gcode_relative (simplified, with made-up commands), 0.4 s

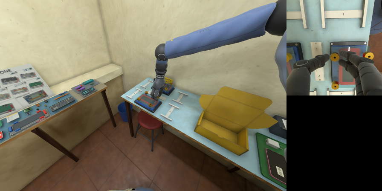R 749 -38 66, 0 0 -100, -82 58 0, 28, tips 0 -26 176, 15 25 178, -15 25 178. Base. Camera 142 6 581, 76 10 -64, 12 -99 0

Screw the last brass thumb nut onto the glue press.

G91 G1 X0.6 Y1.1 Z0.4 A0.1 B0.2 C42.8 S28.1
